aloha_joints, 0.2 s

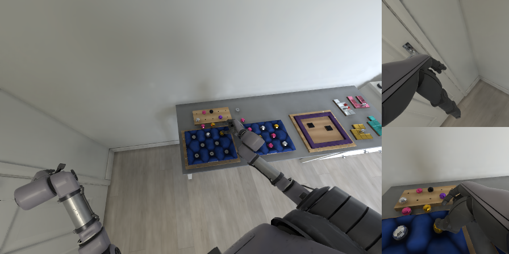R joints -26 29 110 -3 -35 87, 418 -405 65, 47 37 -80, 66 -75 4, 23, tips 19 21 124, 23 72 125, 5 44 74, -11 40 66, -27 37 59. L joints 19 15 95 -9 -79 45, 575 427 168, 15 -3 -99, -71 -70 -9, 96, tips 15 12 123, 26 -105 124, 5 -106 125, -16 -106 122, -40 -102 103. Torso joints 529. Base. Camera 214 -33 802, 39 -24 -89, -52 -85 0
[0.332, 0.264, 1.660, -0.163, -1.384, 0.791, 1.00, 0.015, 0.012, 0.123, 0.026, -0.105, 0.124, 0.005, -0.106, 0.125, -0.016, -0.106, 0.122, -0.040, -0.102, 0.103, -0.453, 0.514, 1.921, -0.044, -0.618, 1.519, 0.24, 0.019, 0.021, 0.124, 0.023, 0.072, 0.125, 0.005, 0.044, 0.074, -0.011, 0.040, 0.066, -0.027, 0.037, 0.059, 0.529, 0.000, 0.000, 0.000]

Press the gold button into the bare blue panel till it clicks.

[0.332, 0.267, 1.662, -0.160, -1.385, 0.791, 1.00, 0.015, 0.012, 0.123, 0.026, -0.105, 0.124, 0.005, -0.106, 0.125, -0.016, -0.106, 0.122, -0.040, -0.102, 0.103, -0.449, 0.497, 1.910, -0.056, -0.616, 1.508, 0.24, 0.014, 0.020, 0.125, 0.023, 0.072, 0.125, 0.005, 0.044, 0.074, -0.011, 0.040, 0.066, -0.027, 0.038, 0.059, 0.529, 0.000, 0.000, 0.000]
